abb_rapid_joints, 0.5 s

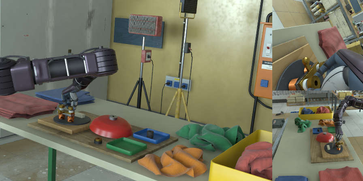R joints 105 41 -114 101 122 -40 -61, 497 -53 104, 26 4 -97, -15 99 0, 10, tips 12 23 104, 13 55 105, 5 36 60, -8 34 53, -17 33 48. Torso joints 566. Base. Camera -645 -1061 505, 84 51 -20, 53 -85 7
MoveAbsJ [104.7,41.1,-114.3,100.8,121.9,-39.5,-61.3], vmax, fine, tool0;
g_MoveTo 9.7;
Set_thumb [11.9,23.3,104.1];
Set_index [12.5,54.8,105.3];
Set_middle [5.1,36.4,59.6];
Set_ring [-7.9,34.0,52.6];
Set_little [-17.5,33.0,47.8];
Set_torso [565.8];
Set_base [0.0,0.0,0.0];

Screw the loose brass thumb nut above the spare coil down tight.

MoveAbsJ [122.4,33.1,-137.0,114.3,75.1,-20.5,18.9], vmax, fine, tool0;
g_MoveTo 0.0;
Set_thumb [14.0,37.2,100.0];
Set_index [15.6,38.5,100.1];
Set_middle [5.1,36.6,55.1];
Set_ring [-8.4,33.9,49.4];
Set_little [-16.7,33.0,45.0];
Set_torso [563.8];
Set_base [0.1,-0.1,0.0];
